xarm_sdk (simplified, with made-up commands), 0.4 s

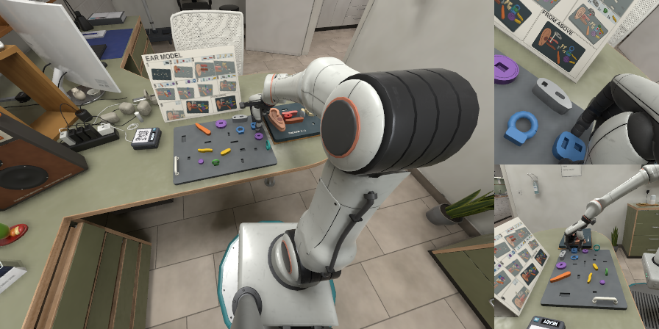R 639 113 38, 0 0 -100, 97 23 0, 20, tips 22 36 176, 22 94 178, 9 62 105, -14 57 93, -30 55 84. Camera 12 157 602, 56 0 -83, 0 -100 0
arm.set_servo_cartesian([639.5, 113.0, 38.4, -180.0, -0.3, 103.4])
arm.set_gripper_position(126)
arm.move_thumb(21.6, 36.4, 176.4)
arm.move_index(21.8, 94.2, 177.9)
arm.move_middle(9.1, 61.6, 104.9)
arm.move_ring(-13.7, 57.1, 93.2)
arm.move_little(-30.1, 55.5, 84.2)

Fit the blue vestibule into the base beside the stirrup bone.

arm.set_servo_cartesian([639.3, 112.5, 46.3, -179.9, -0.3, 103.4])
arm.set_gripper_position(21)
arm.move_thumb(22.8, 52.1, 173.1)
arm.move_index(23.9, 80.9, 174.3)
arm.move_middle(9.2, 61.3, 96.2)
arm.move_ring(-14.1, 56.9, 86.0)
arm.move_little(-28.9, 56.6, 77.5)
